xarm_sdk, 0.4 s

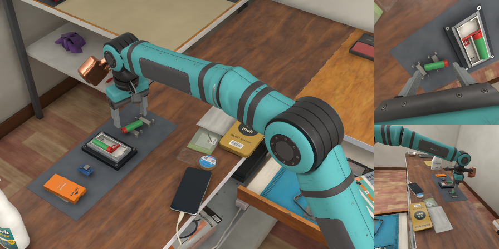R 896 352 814, -1 1 -100, -24 97 1, 78. Camera -148 598 1772, 68 -27 -68, -38 -92 -1
arm.set_servo_cartesian([896.3, 352.5, 813.7, 179.6, -0.2, -166.0])
arm.set_gripper_position(601)

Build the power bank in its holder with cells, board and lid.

arm.set_servo_cartesian([895.3, 352.1, 797.2, 180.0, 0.1, -166.0])
